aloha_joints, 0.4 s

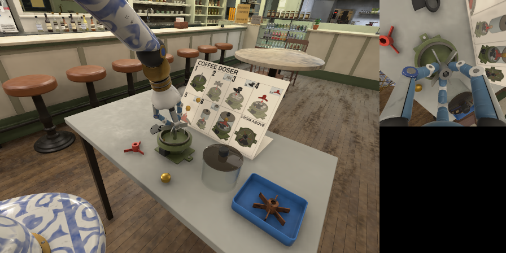R joints -24 22 -1 108 -6 33 71, 532 180 946, 30 5 -95, 70 -69 18, 23, tips 0 -17 146, 18 11 146, -18 10 147. Torso joints 506. Base. Camera 220 -279 1280, 55 65 -53, 78 -62 4
[-0.418, 0.385, -0.024, 1.881, -0.113, 0.583, 1.241, 0.16, 0.000, -0.017, 0.146, 0.018, 0.011, 0.146, -0.018, 0.010, 0.147, 0.506, 0.000, 0.000, 0.000]

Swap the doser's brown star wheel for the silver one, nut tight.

[-0.384, 0.404, 0.016, 1.893, -0.147, 0.553, 1.270, 0.06, 0.000, -0.008, 0.142, 0.006, 0.007, 0.141, -0.003, 0.002, 0.139, 0.506, 0.000, 0.000, 0.000]
